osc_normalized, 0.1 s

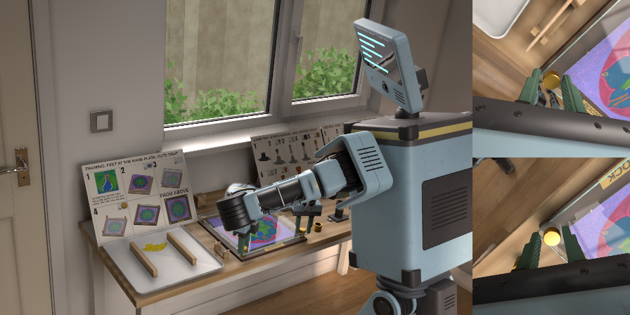R 390 35 47, 0 0 -100, 45 89 0, 35. L 389 319 48, 0 0 -100, 53 -85 0, 34. Base. Camera -863 1279 1051, 75 -54 -38, -55 -83 8

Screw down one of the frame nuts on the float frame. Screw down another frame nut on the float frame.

[0.002, 0.002, 0.000, 0.000, 0.000, 0.333, 0.37, 0.000, 0.000, 0.000, -0.003, -0.001, 0.333, 0.39, 0.000, 0.000, 0.000]
